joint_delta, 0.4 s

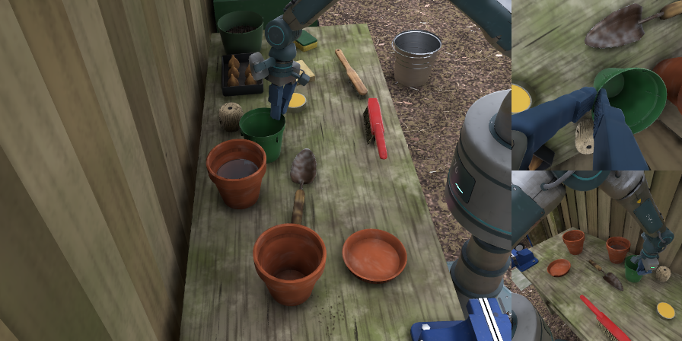R joints 24 49 87 14 42 12, 629 -221 993, 11 12 -99, 70 69 17, 3. Torso joints 320. Camera 641 906 1895, 4 -71 -71, -100 1 -7

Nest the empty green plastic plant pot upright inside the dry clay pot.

R498448498483554522497
